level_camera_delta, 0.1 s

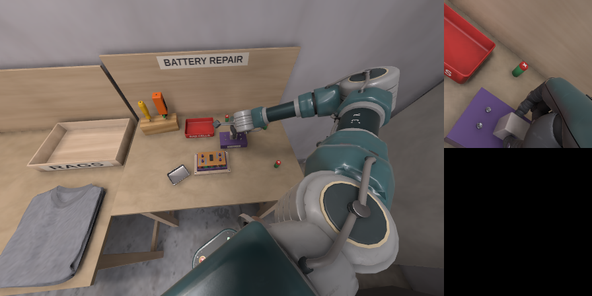R 56 587 481, 0 100 0, -8 0 100, 15, tips 15 25 124, 15 66 125, 7 45 63, -10 42 56, -22 42 51. Base. Head -35 56. Camera 656, 0 83 55, 100 0 0

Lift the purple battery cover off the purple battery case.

R498477497500500500505t500495500i500506500m500500502r500500501l500500501 B500500500 E501500
